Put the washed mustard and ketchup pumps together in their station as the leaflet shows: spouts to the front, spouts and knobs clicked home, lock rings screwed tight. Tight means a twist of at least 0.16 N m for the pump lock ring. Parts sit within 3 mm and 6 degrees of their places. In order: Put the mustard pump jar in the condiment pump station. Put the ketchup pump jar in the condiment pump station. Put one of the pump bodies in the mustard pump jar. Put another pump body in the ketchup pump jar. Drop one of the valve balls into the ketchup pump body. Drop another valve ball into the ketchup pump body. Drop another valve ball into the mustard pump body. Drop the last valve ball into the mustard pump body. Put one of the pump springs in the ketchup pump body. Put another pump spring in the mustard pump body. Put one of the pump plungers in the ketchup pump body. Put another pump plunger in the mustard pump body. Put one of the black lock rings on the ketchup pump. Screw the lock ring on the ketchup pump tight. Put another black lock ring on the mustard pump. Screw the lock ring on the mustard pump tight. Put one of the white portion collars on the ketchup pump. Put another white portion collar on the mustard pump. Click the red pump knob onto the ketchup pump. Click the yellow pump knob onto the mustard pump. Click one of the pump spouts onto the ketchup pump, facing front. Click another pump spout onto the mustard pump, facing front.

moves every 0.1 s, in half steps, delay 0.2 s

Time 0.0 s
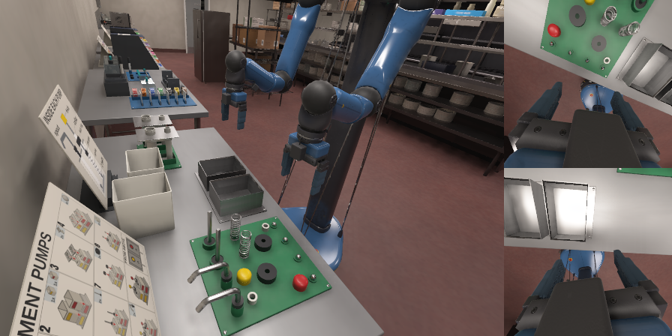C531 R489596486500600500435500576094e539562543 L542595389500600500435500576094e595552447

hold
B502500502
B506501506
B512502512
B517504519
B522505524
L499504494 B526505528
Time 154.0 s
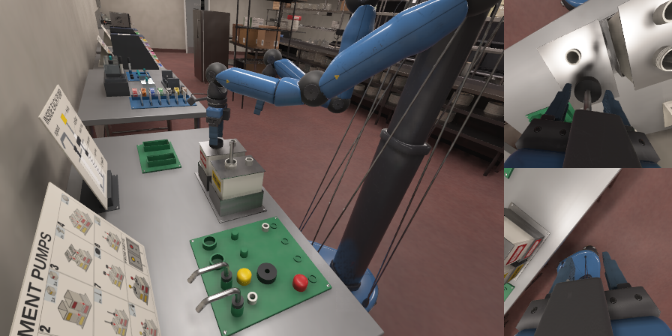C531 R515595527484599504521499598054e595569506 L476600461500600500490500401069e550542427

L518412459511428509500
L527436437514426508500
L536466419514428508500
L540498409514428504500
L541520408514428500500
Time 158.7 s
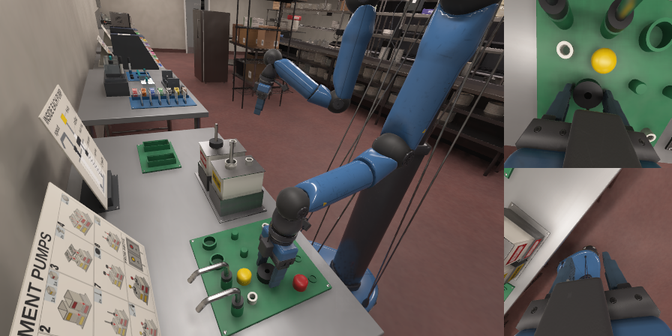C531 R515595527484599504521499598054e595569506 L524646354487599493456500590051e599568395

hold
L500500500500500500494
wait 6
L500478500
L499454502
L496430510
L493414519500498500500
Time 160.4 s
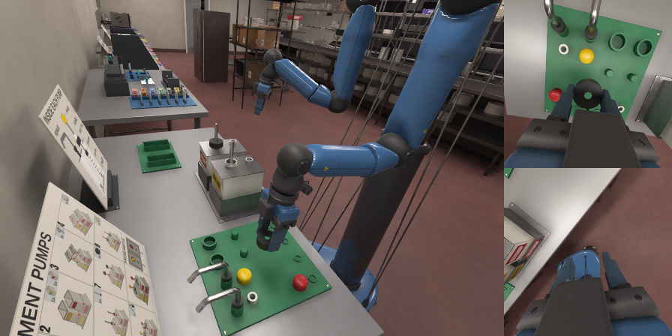C531 R515595527484599504521499598054e595569506 L520618363487599493455501589050e601568398

L468438574
L467444580501498498500
L464448584
L463450583
L463452583502498501500
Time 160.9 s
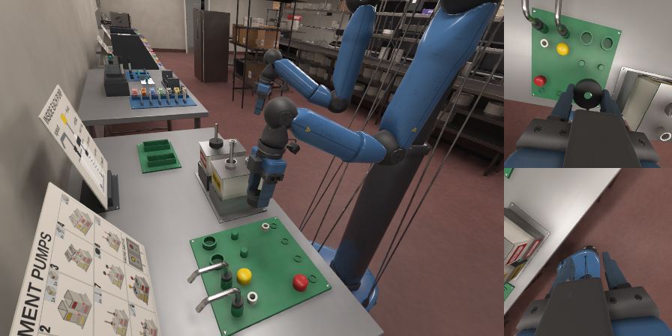C531 R515595527484599504521499598054e595569506 L511601384487599493453501588050e594567399

L463452586501498506500
L463452586502498508500
L465452587503498511500
L464454588504498512500
L463460586
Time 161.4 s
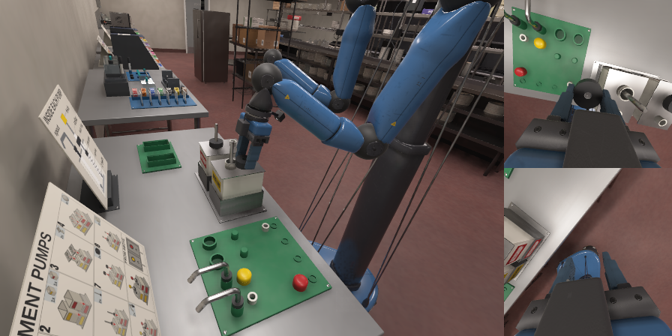C531 R515595527484599504521499598054e595569506 L501588407482598493452497587050e584565403

L464468581
L472486565500498496500
L481508545501498491500
L491526522499500490500
L499534506499500490500
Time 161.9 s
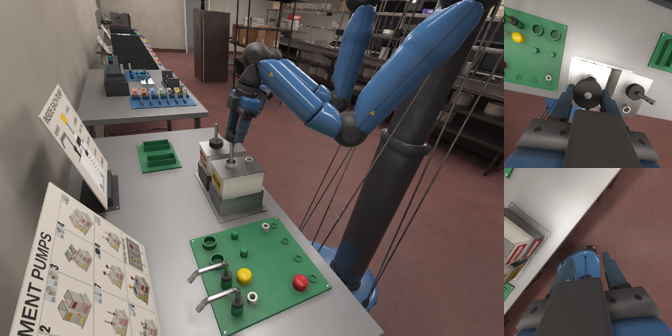C531 R515595527484599504521499598054e595569506 L493583427483598494450497587050e572561411

L500522500499500494500
hold
hold
L502500501
hold
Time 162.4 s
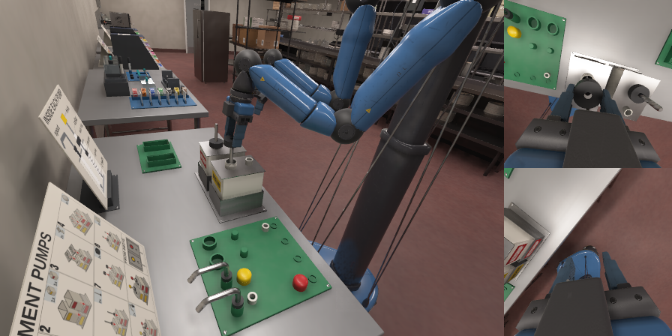C531 R515595527484599504521499598054e595569506 L493588427487599493450500587050e571560411

hold
hold
L500506500
L500514500
L502518501
L502520501
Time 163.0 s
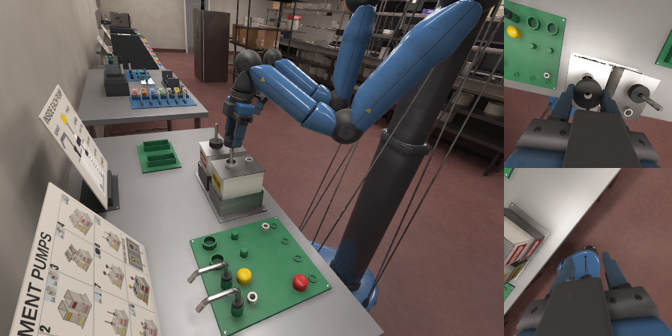C531 R515595527484599504521499598054e595569506 L493589428487599493450500587050e572560411

L500532500
L500544500
L501550498
L501550498
L500542500
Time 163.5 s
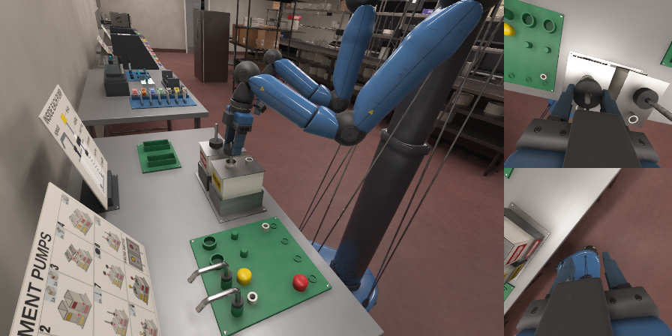C531 R515595527484599504521499598054e595569506 L493598428487599492450500587050e574561410

L502528501
L502512501
hold
hold
L500504500501544498500
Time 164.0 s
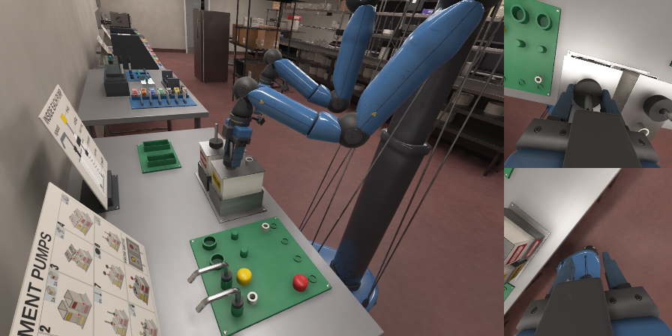C531 R515595527484599504521499598054e595569506 L493605428487599492450500587050e576562410

L500504500501586498500
L500504500500600500500
L500504500500602500500
L500504500500604500500
L502504501500604500500
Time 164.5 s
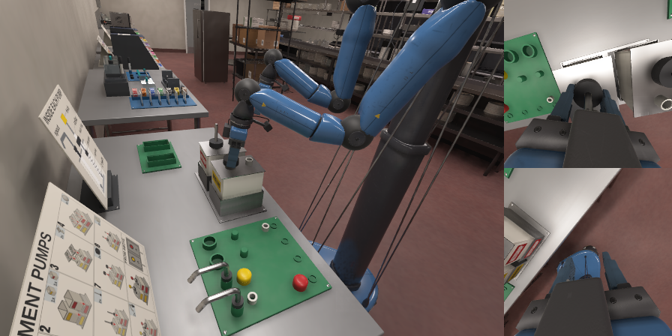C531 R515595527484599504521499598054e595569506 L493606427485599502518500598050e577563408

L502504501500604500500
L502504501500596500500
L502504501500560500500
hold
L502504501
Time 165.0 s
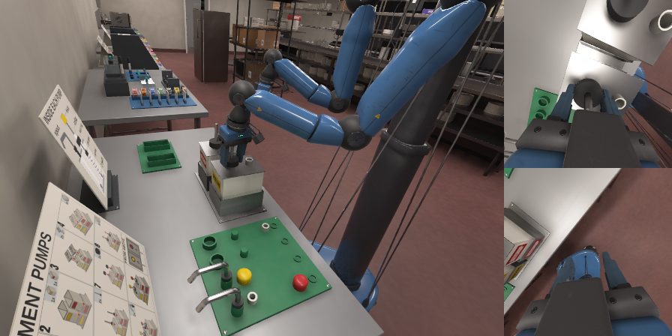C531 R515595527484599504521499598054e595569506 L493606427492599513585500553050e575562406

hold
L500500500
hold
hold
hold
L500500500500500500511
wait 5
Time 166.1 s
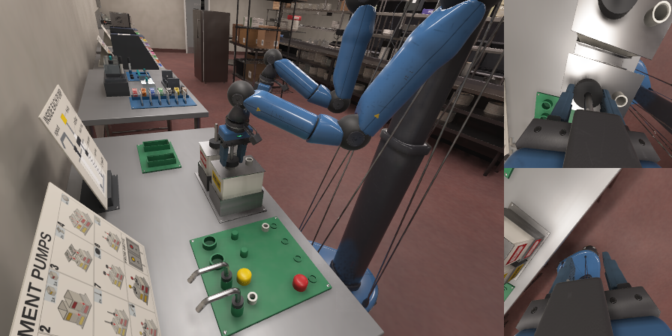C531 R515595527484599504521499598054e595569506 L493606427492599513585500552061e575562406

L500498500500498500500
L502500501498468496500
L502502501494428494500
L501502503493408493500
L501500503495404492500
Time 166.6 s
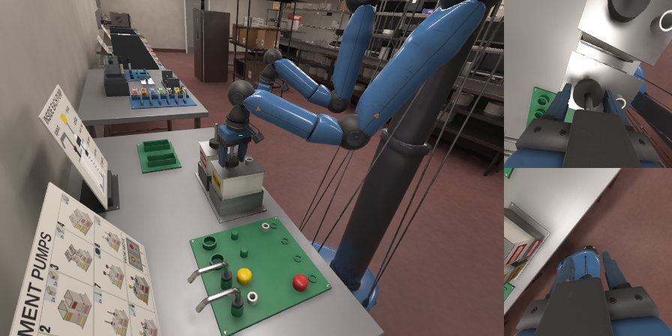C531 R515595527484599504521499598054e595569506 L493606427492599508569500573061e575562407

L500498500496402491500
L500496500499402490500
L499496502501404491500
L500498500501404491500
L500498500501402494500
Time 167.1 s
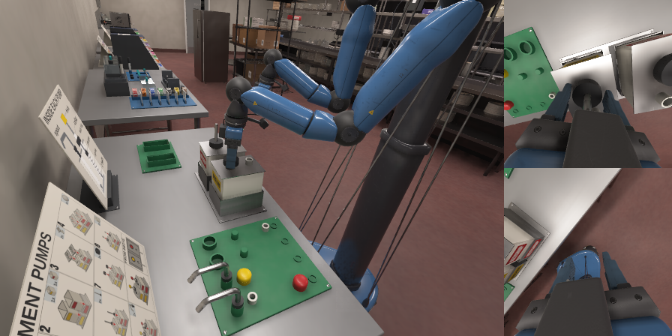C531 R515595527484599504521499598054e595569506 L493606428497600500484500599061e571560409

L501498498502402497500
L501500498500404500500
L500500500500404500500
L502500501500402500500
L500500500500402500500
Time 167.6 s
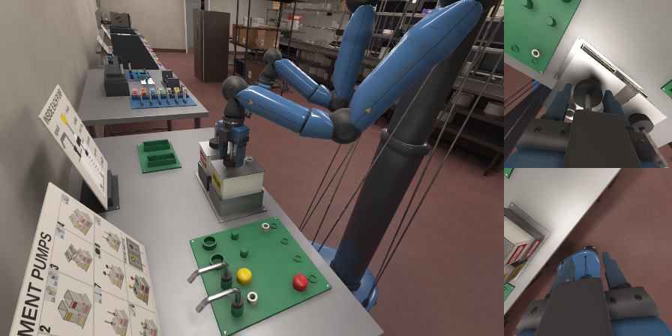C531 R515595527484599504521499598054e595569506 L493605428500600500411500546061e569559410

L500500500500404500500
L500498500500402500500
L500498500500402500500
L500500500499404502500
L500500500499404502500
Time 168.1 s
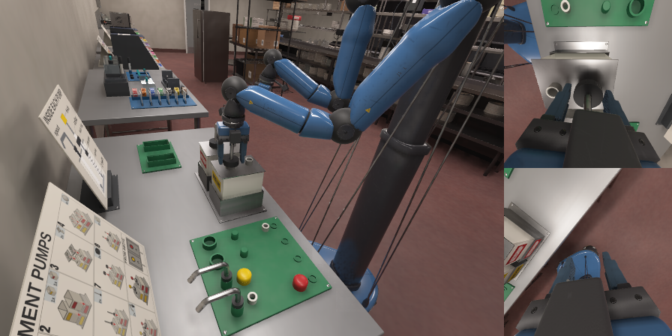C531 R515595527484599504521499598054e595569506 L493605428501600500410501457061e569559409

L502500501500406500500
L500500500500436500500
L500500500500474500500
hold
hold
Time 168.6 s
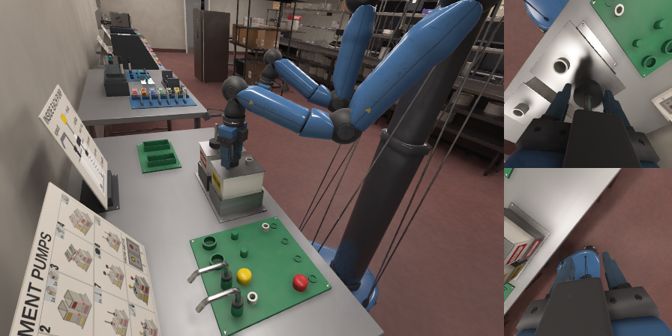C531 R515595527484599504521499598054e595569506 L493605428500600500455500411061e569559410

L500498500500500500484
hold
hold
hold
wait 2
L500500500500504500500
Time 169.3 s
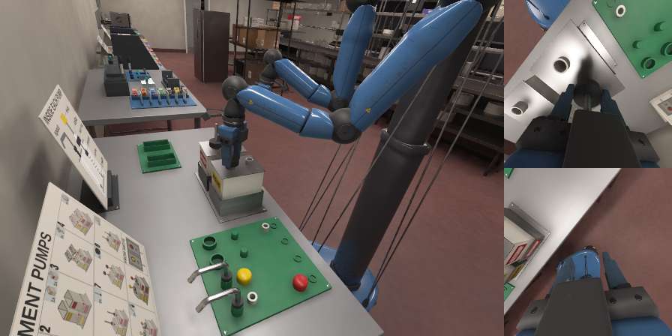C531 R515595527484599504521499598054e595569506 L493605428500600500456500410051e569559410

L500500500500536500494
L500500500500574500500
L500500500500594500500
L500500500500600500500
L502500501500602500500
L502500501500602500500
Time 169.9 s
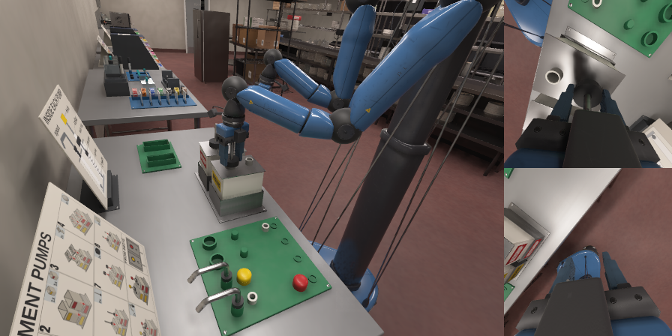C531 R515595527484599504521499598054e595569506 L493605428500600500415500448051e569559410

L500500500500600500500
L500500500500600500500
L500500500500600500500
L500500500500600500500
L500500500500600500500
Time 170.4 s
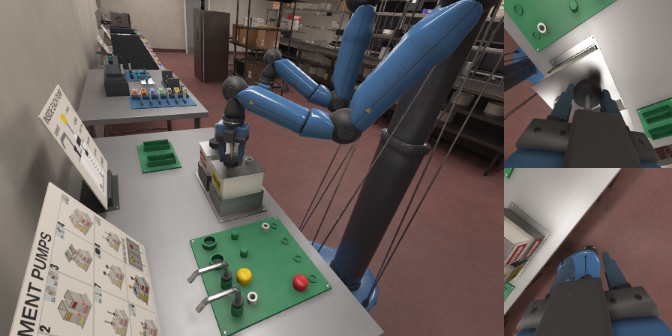C531 R515595527484599504521499598054e595569506 L493605428500600500409500540051e569559410

L500500500500602500500
L500500500500602500500
L500500500500600500500
L500500500500600500500
L500500500500600500500
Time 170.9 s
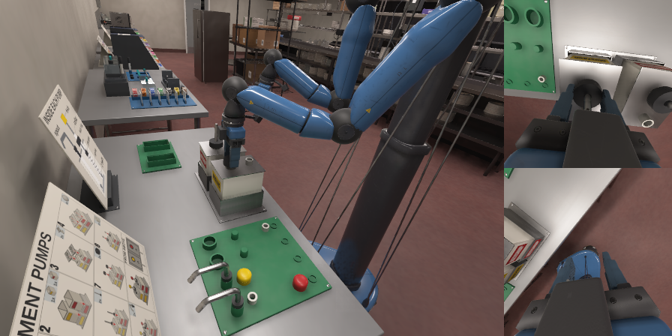C531 R515595527484599504521499598054e595569506 L493606428500600500481500598051e570559409

L500500500500600500500
L500500500500602500500
L500500500500602500500
L500500500500600500500
L500502500500600500500
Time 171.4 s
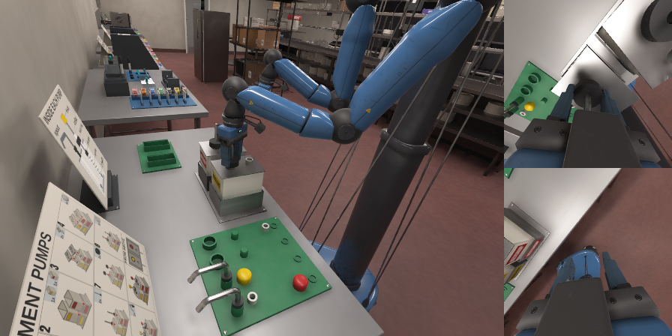C531 R515595527484599504521499598054e595569506 L493606428500600500569500572051e570559409

L500502500500600500500
L500502500500600500500
L500502500500602500500
L500502500500602500500
L500502500500600500500
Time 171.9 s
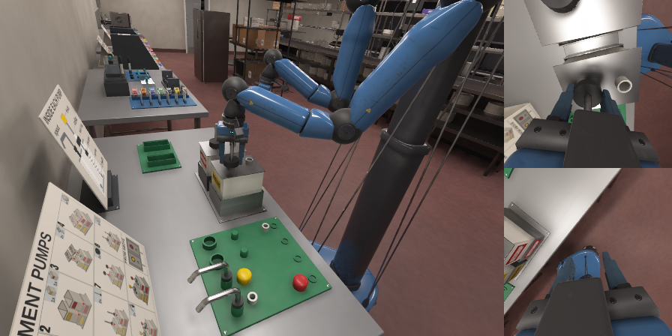C531 R515595527484599504521499598054e595569506 L493606428500600500599500485051e569559409

L500502500500600500500
L500502500500600500500
L500502500500602500500
L500502500500598500500
L500502500500566500500
